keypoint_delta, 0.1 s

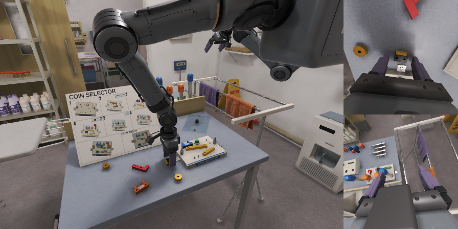R 260 128 1164, -27 72 64, 92 0 39, 94. L -20 523 609, 0 100 0, -37 0 93, 61. Base. Camera 547, -1 45 90, 100 2 0

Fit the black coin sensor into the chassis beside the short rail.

R500500500 L500508500515500463485500537 B500500500
